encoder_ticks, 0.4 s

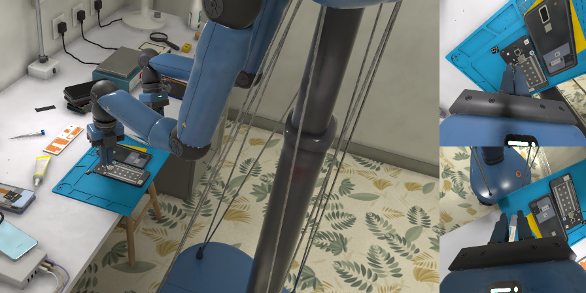R joints 1 -1 89 20 -108 14, 350 -146 62, -34 33 -88, 25 93 26, 22. L joints -24 4 87 0 -91 162, 425 61 58, 0 0 -100, -67 -75 1, 6. Torso joints 758. Base. Camera -130 1092 989, 17 -79 -59, -94 -30 13
2057,2033,3060,2279,821,2206,22,1775,2090,3042,2051,1011,3894,6,758,0,0,2048

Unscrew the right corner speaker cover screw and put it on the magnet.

2057,2033,3060,2279,821,2206,22,1825,2144,2972,2046,1026,3888,0,758,0,0,2048
